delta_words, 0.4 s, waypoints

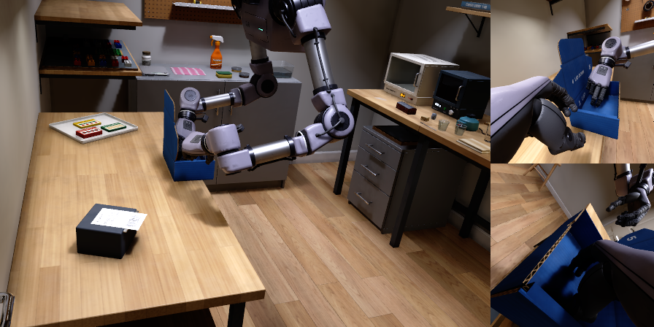R -163 646 1469, -29 94 -15, 35 -4 -94, 57, tips 15 10 124, 24 82 125, 5 82 126, -11 40 65, -27 38 59. L -79 541 1257, 6 84 54, 84 26 -49, 37, tips 15 -21 124, 23 -73 125, 5 -73 125, -11 -40 66, -27 -38 59. Base. Camera 1485, 4 40 92, 99 -11 0

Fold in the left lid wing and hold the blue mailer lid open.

R right 1 down 13 away 1 ccw 1 close 2t500502500i500500500m500500500r500500499l500500500 L left 12 near 23 tipaway 10 ccw 8 tipright 7 open 2t500501500i500499500m500499500r500500500l500500500
